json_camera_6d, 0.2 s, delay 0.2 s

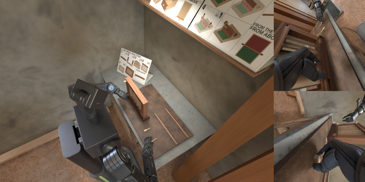R 125 431 1247, 60 22 77, -48 -67 57, 14, tips 13 21 104, 13 58 106, 5 36 63, -8 34 55, -18 33 50. L -117 75 1406, 22 35 91, -82 -44 37, 13, tips 12 -21 105, 13 -58 106, 6 -36 62, -8 -34 56, -18 -32 50. Base. Camera 1278, -5 -62 -78
{"right": {"position": [0.125, 0.431, 1.247], "rotation": [-0.637, 0.710, 0.299, -0.478, -0.669, 0.569], "gripper": 0.014, "thumb": [0.013, 0.021, 0.104], "index": [0.013, 0.058, 0.106], "middle": [0.005, 0.036, 0.063], "ring": [-0.008, 0.034, 0.055], "little": [-0.018, 0.033, 0.050]}, "left": {"position": [-0.117, 0.075, 1.406], "rotation": [-0.534, 0.825, -0.188, -0.816, -0.444, 0.369], "gripper": 0.013, "thumb": [0.012, -0.021, 0.105], "index": [0.013, -0.058, 0.106], "middle": [0.006, -0.036, 0.062], "ring": [-0.008, -0.034, 0.056], "little": [-0.018, -0.032, 0.050]}, "base": [0.000, 0.000, 0.000]}

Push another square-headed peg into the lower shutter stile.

{"right": {"position": [0.125, 0.431, 1.247], "rotation": [-0.637, 0.710, 0.299, -0.478, -0.668, 0.570], "gripper": 0.007, "thumb": [0.013, 0.025, 0.104], "index": [0.013, 0.052, 0.106], "middle": [0.005, 0.036, 0.063], "ring": [-0.008, 0.034, 0.055], "little": [-0.017, 0.033, 0.050]}, "left": {"position": [-0.117, 0.075, 1.406], "rotation": [-0.534, 0.825, -0.188, -0.816, -0.444, 0.369], "gripper": 0.014, "thumb": [0.012, -0.021, 0.105], "index": [0.012, -0.058, 0.106], "middle": [0.006, -0.036, 0.062], "ring": [-0.008, -0.034, 0.055], "little": [-0.018, -0.032, 0.049]}, "base": [0.000, 0.000, 0.000]}
